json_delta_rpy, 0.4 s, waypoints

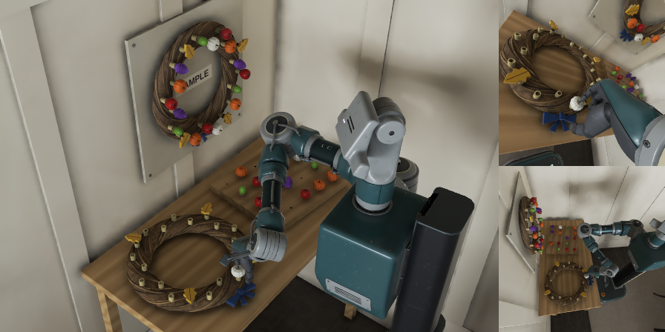R 364 11 100, 3 -1 -100, 86 -51 3, 33, tips 15 14 124, 15 80 126, 6 44 73, -10 41 64, -22 40 58. Base. Camera -247 903 1317, 43 -65 -62, -83 -56 0

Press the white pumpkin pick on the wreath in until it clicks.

{"arm": {"position": {"x": -3.4, "y": 1.1, "z": -15.0}, "rotation": {"roll": -0.1, "pitch": 0.1, "yaw": 0.0}, "thumb": {"thumb_x": 0.1, "thumb_y": -0.5, "thumb_z": 0.0}, "index": {"index_x": 0.0, "index_y": -0.1, "index_z": 0.0}, "middle": {"middle_x": 0.0, "middle_y": 0.0, "middle_z": 0.2}, "ring": {"ring_x": 0.0, "ring_y": -0.5, "ring_z": 1.2}, "little": {"little_x": 0.4, "little_y": -0.5, "little_z": 0.9}}, "base": {"forward": 0.0, "left": -0.2, "turn_left": 0.0}}
